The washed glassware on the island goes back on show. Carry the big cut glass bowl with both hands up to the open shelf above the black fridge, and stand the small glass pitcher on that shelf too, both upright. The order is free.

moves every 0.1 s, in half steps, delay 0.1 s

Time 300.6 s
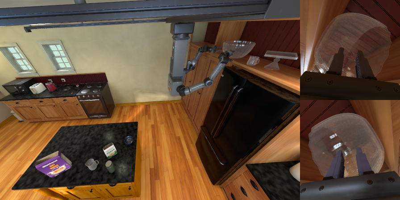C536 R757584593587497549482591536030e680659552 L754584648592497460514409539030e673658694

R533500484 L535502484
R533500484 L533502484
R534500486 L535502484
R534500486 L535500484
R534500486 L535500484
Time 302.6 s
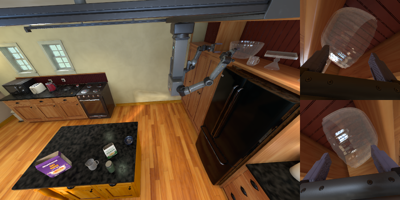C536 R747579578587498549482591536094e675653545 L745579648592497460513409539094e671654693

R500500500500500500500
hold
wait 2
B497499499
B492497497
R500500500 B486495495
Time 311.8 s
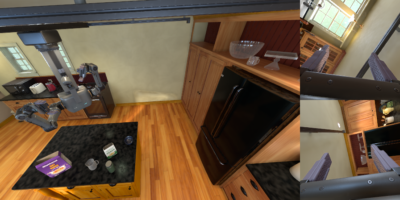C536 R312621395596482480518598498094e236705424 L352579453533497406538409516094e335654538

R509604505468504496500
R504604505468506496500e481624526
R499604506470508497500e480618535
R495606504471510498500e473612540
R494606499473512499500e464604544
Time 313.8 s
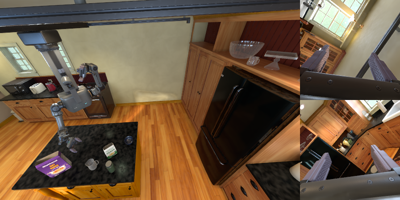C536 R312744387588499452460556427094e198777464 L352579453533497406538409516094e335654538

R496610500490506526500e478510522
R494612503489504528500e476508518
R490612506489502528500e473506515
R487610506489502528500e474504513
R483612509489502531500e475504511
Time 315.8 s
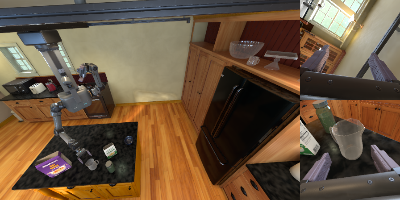C536 R299817394575541447442500418094e181778469 L352579453533497406538409516094e335654538

R516520484500488500500
R523528476500484500500
R529532473500484500500
R535534474500484500500
R540530479501488498500e548480456
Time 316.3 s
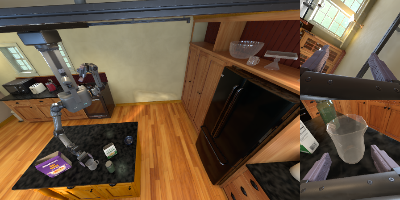C536 R306825388581541458454500411094e190775459 L352579453533497406538409516094e335654538

R538526478500492500500
R538522478
R540520482500498500500
R537518484500498500500e552478477
R528514486e545478477
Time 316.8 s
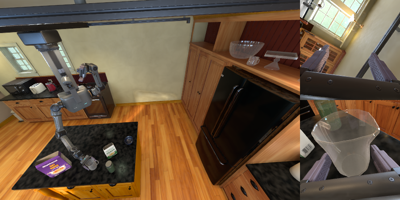C536 R317831382583540462458500409094e205769451 L352579453533497406538409516094e335654538

R520510489e533484487
R514508496
R506504497
R501500498500498500500
hold
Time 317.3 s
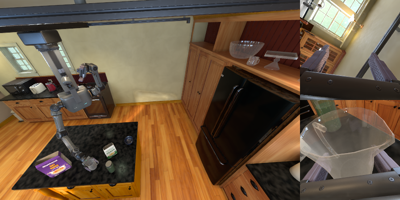C536 R320832381583540462459500409094e211767449 L352579453533497406538409516094e335654538

R498500499500500500500
R500500500500500500460
R500500500500500500460
R500500500500500500460
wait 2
R502500501500500500460
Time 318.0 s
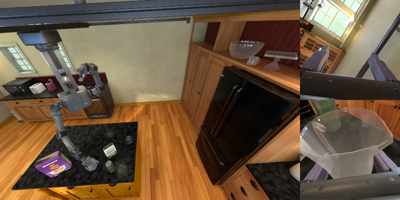C536 R320832380583540462459500409086e211767449 L352579453533497406538409516094e335654538

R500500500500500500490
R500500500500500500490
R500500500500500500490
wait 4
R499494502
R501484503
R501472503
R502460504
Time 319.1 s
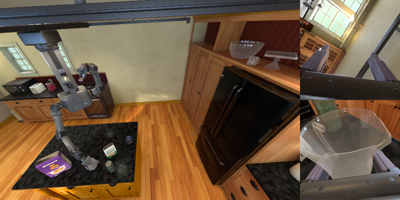C536 R320830381583540462459500409086e208767449 L352579453533497406538409516094e335654538

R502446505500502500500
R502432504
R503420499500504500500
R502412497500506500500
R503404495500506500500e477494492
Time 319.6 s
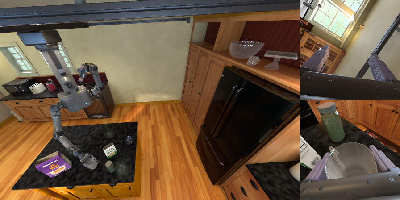C536 R320812382582540460456500410086e198767447 L352579453533497406538409516094e335654538

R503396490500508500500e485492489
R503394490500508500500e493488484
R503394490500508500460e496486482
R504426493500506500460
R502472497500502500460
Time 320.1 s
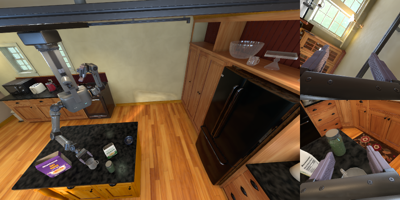C536 R321783379579540454450500414076e196764443 L352579453533497406538409516094e335654538

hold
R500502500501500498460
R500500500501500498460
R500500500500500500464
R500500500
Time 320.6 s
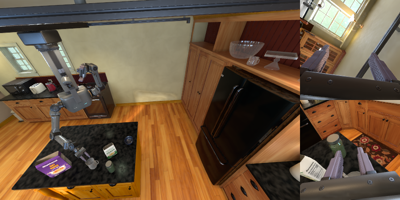C536 R321782379579540454449500414036e196764443 L352579453533497406538409516094e335654538

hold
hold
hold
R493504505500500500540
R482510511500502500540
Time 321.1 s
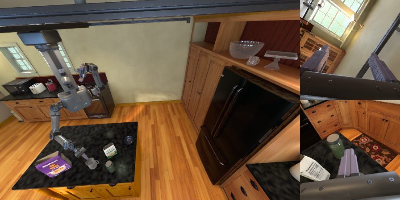C536 R321782379579540454449500414000e196764443 L352579453533497406538409516094e335654538

R469522522500504500540
R458530529500506500540
R447538537500506500540
R442542541500506500540
R443548539500508500540e446516538
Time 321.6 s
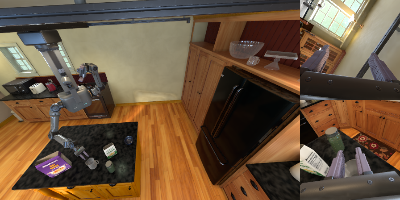C536 R310790387577540450445500416042e182768449 L352579453533497406538409516094e335654538

R451556534500506500540e457516540
R464566528500504500530
R473572519
R480570514
R486560508
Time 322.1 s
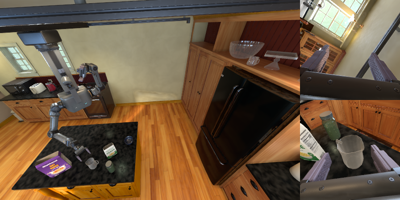C536 R299807395575541447442500419094e175771458 L352579453533497406538409516094e335654538

R493546505
R495528504
R499514502
R500504500
hold
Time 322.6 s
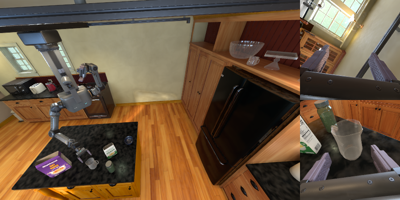C536 R297816396575541447442500419094e175772459 L352579453533497406538409516094e335654538

hold
R504504498500498500500
R508510493500496500500
R514516487500492500500
R519524483500488500500
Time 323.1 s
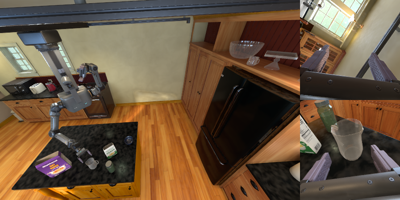C536 R299818395576540449444500417094e177772458 L352579453533497406538409516094e335654538

R524530477500486500500
R530532476500484500500
R533530478500486500500
R533526478502490501500
R534524480
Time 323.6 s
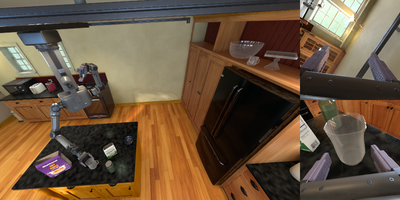C536 R307827388582541460456500410094e189770452 L352579453533497406538409516094e335654538

R536520481499498502500
R536518486499498502500
R534516485500498500500
R529514485500498500500
R525512489
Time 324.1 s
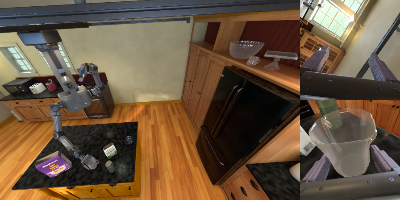C536 R316831384583541461458500409094e204768449 L352579453533497406538409516094e335654538

R517508491
R510506494
hold
hold
hold
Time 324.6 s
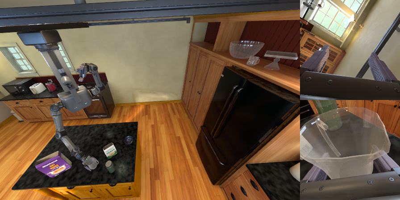C536 R320833382583541462458500409094e209767449 L352579453533497406538409516094e335654538

R500502500
R500502500500500500460
R500500500500500500460
R500500500500500500460
R500500500
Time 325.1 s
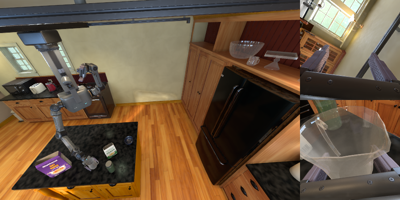C536 R320833382583541462458500409085e209767449 L352579453533497406538409516094e335654538

R500500500500500500460
R500500500500500500490
R500500500500500500490
R500500500500500500490
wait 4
R500494500
R499484502
R499472502e479506500
R502460501e475504500
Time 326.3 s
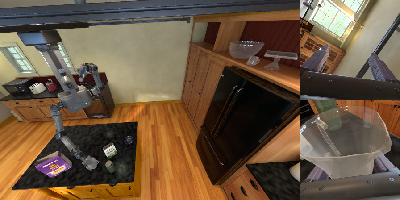C536 R319831382583541461458500409084e206767449 L352579453533497406538409516094e335654538

R503444502e471500495
R503430499
R502420497500504500500
R503410495501506498500
R506400494501506498500
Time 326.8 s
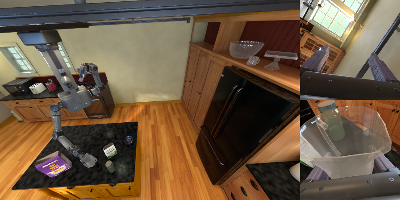C536 R320813382582541460456500410084e198766446 L352579453533497406538409516094e335654538

R505394491500508500500e485490487
R504390489500510500500e492490486
R505392491500508500500e498486483
R506392490498508499500
R504392489500508500500
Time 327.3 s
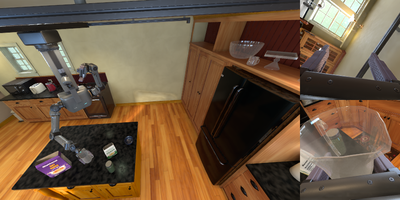C536 R321783380579541454449500414084e196762441 L352579453533497406538409516094e335654538

R505394491500508500500
R506392490500508500500e524482482
R505394491500508500500e532482484
R503392490500510500500
R496396486500510500500
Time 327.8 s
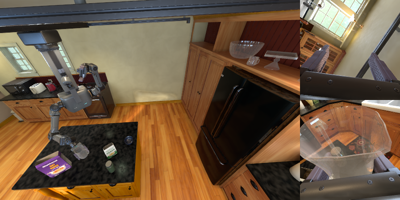C536 R322754377574541447442500418084e202756436 L352579453533497406538409516094e335654538

R488398481500510500500
R475404475500510500500e531476486
R464408470500512500500e530478487
R453414466500514500500e526476487
R444414461500514500500
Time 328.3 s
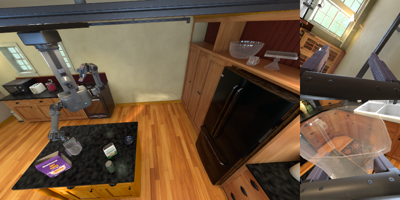C536 R314724370567541438433500426084e210749431 L352579453533497406538409516094e335654538

R442416460500514500500
R442416460500514500500
R442416460500514500500e540460486
R442416460500516500500
R444416461502516501500
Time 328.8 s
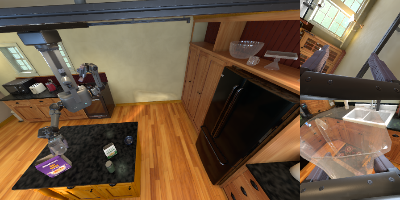C536 R297701359559540430423500436084e219738427 L352579453533497406538409516094e335654538

R442414460500514500500e547440490
R442416460500514500500e556448499
R442418460500514500500e552448502
R441416462500516500500e532448495
R441416462500516500500e508442486
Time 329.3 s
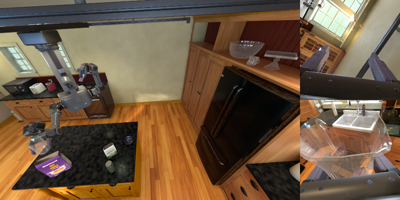C536 R283680349550541423416500446084e232723425 L352579453533497406538409516094e335654538

R440416464499514502500e488436477
R437416464499514502500e479434476
R434418474500516500500
R431420484498516499500
R426424493498514499500
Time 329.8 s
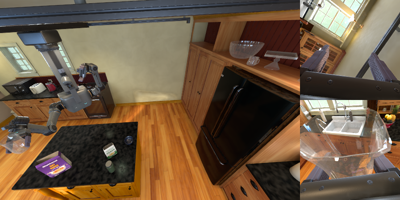C536 R265657340538541417409500458084e228705420 L352579453533497406538409516094e335654538

R420424499500514500500
R419426505500514500500
R417428508500514500500
R417428508500514500500
R419428509500516500500
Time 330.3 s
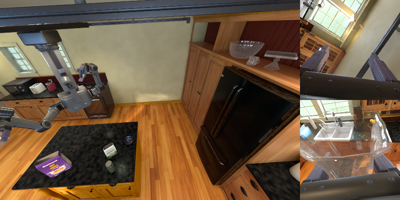C536 R243636341527541413404500471084e223688418 L352579453533497406538409516094e335654538

R417428508500516500500
R417428508500514500500
R417426508500514500500
R419426509498514499500
R419428509498514499500
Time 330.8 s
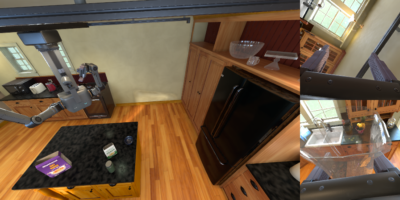C536 R220616343514541410401500485084e209670419 L352579453533497406538409516094e335654538

R419428509500514500500
R419426509499514502500
R419428509497514501500
R426438509498512499500
R439448507500510500500
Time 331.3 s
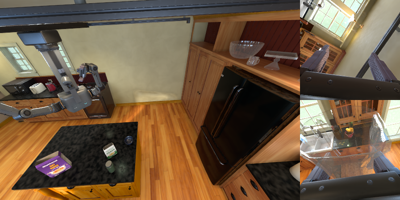C536 R197597345502541409400500498084e191651427 L352579453533497406538409516094e335654538

R458462506500508500500
R472474505498506499500
R487486502
hold
hold
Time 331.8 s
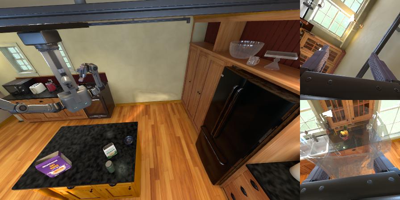C536 R188589346497541409400500503084e187645432 L352579453533497406538409516094e335654538

hold
R500500500
hold
B503501502
B506503504
B509505507
B512506509
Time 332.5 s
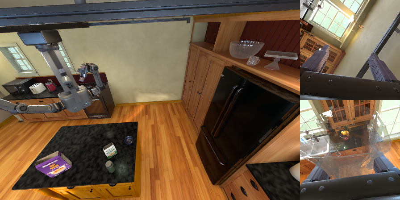C536 R193589345498541409400500502084e191645431 L356579454534497406537409517094e338654538

B515507511
B518509513
B521511515
B524512517
B527513519
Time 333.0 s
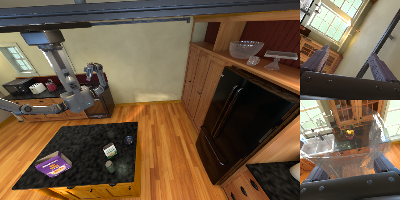C536 R215589340503541409400500497084e208645425 L372579457539497408536409519094e350654541

B529514521
B532516523
B534517526
B537519528
B540520529
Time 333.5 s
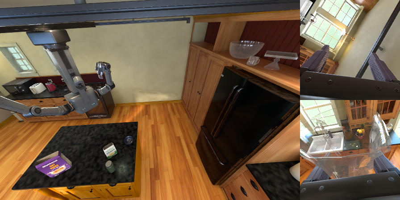C536 R255589334512541409401500487084e240645418 L400579465547497412535409522094e370654546

B542522530
B544523532
B546524534
B549525536
B551526537
